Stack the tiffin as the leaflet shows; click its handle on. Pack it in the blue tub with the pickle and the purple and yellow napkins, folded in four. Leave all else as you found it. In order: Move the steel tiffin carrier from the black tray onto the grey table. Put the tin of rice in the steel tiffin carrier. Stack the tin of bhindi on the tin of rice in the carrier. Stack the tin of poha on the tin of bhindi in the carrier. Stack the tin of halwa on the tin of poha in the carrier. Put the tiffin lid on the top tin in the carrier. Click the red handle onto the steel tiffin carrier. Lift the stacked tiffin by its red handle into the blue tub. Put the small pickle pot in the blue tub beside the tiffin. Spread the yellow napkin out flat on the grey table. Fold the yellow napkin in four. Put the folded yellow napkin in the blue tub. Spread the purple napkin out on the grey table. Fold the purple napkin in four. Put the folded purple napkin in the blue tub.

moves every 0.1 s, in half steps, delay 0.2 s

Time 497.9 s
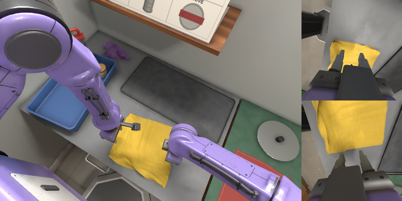C563 R529679281500600500532500595046e580587227 L473679300500600500533500595046e463541296

hold
hold
Le494500508
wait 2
R500502500 L500502500
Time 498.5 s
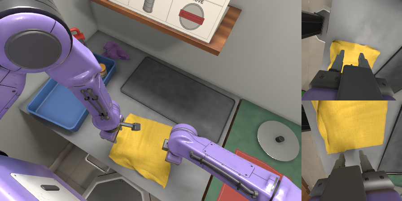C563 R529679281500600500532500595046e580587226 L473679300500600500533500594046e463541296

R500506500 L500506500
R500514500 L502514500
R498522500 L502522500
R499530502 L502522500
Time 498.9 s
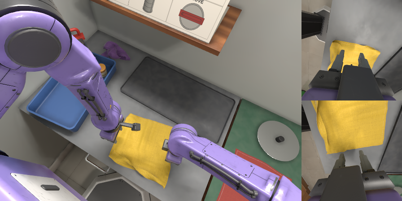C563 R529680281500600500532500595046e580587226 L473680300500600500533500595046e462541297

R499538502500502498500
R500532502
hold
R500508500
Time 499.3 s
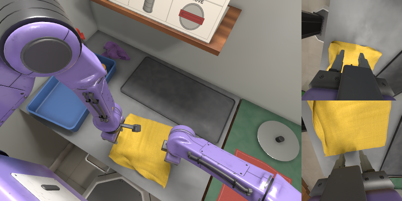C563 R528685281500600500533500594046e580589228 L473683300500600500533500594046e465544297

hold
hold
hold
hold
R500502500 L500502500
